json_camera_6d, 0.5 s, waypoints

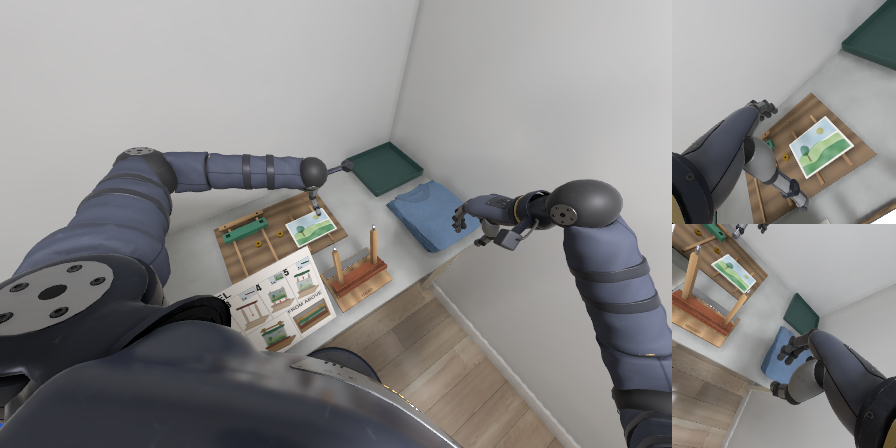R 317 23 530, 17 58 80, -46 -67 58, 34, tips 15 22 124, 24 71 125, 6 72 125, -10 40 66, -22 39 60. L -83 -83 733, 1 59 81, 41 74 -54, 96, tips 15 26 114, 21 -123 112, 4 -125 112, -13 -126 109, -30 -121 88. Base. Head 22 55. Camera 1586, 0 -57 -82
{"right": {"position": [0.317, 0.023, 0.530], "rotation": [-0.871, 0.466, -0.157, -0.463, -0.670, 0.580], "gripper": 0.034, "thumb": [0.015, 0.022, 0.124], "index": [0.024, 0.071, 0.125], "middle": [0.006, 0.072, 0.125], "ring": [-0.010, 0.040, 0.066], "little": [-0.022, 0.039, 0.060]}, "left": {"position": [-0.083, -0.083, 0.733], "rotation": [0.913, -0.334, 0.236, 0.409, 0.735, -0.541], "gripper": 0.096, "thumb": [0.015, 0.026, 0.114], "index": [0.021, -0.123, 0.112], "middle": [0.004, -0.125, 0.112], "ring": [-0.013, -0.126, 0.109], "little": [-0.030, -0.121, 0.088]}, "base": [0.000, 0.000, 0.000], "head": [0.385, 0.959]}

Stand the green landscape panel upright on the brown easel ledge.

{"right": {"position": [0.316, 0.023, 0.530], "rotation": [-0.867, 0.471, -0.162, -0.471, -0.668, 0.576], "gripper": 0.034, "thumb": [0.015, 0.022, 0.124], "index": [0.024, 0.071, 0.125], "middle": [0.006, 0.072, 0.125], "ring": [-0.010, 0.040, 0.067], "little": [-0.021, 0.039, 0.060]}, "left": {"position": [-0.105, -0.037, 0.840], "rotation": [0.869, -0.406, 0.284, 0.495, 0.703, -0.510], "gripper": 0.096, "thumb": [0.015, 0.032, 0.111], "index": [0.021, -0.125, 0.112], "middle": [0.004, -0.125, 0.112], "ring": [-0.013, -0.126, 0.109], "little": [-0.029, -0.122, 0.088]}, "base": [0.000, 0.000, 0.000], "head": [0.382, 0.960]}
